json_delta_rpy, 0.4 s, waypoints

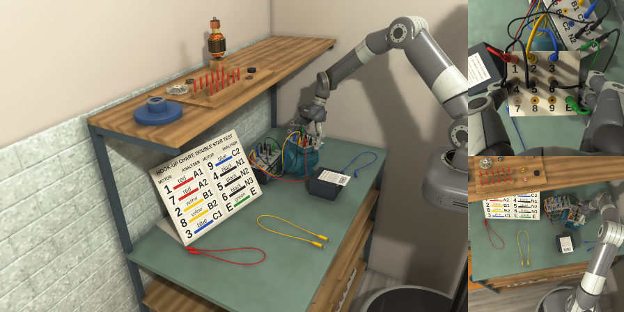R 666 -181 148, 20 34 -92, 86 -51 0, 125, tips 0 -80 175, 30 66 179, 0 69 178, -30 70 179. Base. Camera 160 1200 910, 47 -73 -49, -86 -51 -6

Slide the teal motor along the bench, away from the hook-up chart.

{"arm": {"position": {"x": -4.7, "y": -52.5, "z": -0.3}, "rotation": {"roll": -0.6, "pitch": 0.7, "yaw": -12.2}, "grip": 0.72, "thumb": {"thumb_x": 0.0, "thumb_y": 39.0, "thumb_z": 2.0}, "index": {"index_x": 0.0, "index_y": -15.0, "index_z": 1.0}, "middle": {"middle_x": 0.0, "middle_y": -18.0, "middle_z": 1.0}, "ring": {"ring_x": 0.0, "ring_y": -17.5, "ring_z": 1.1}}, "base": {"forward": 0.1, "left": 0.0, "turn_left": 0.0}}
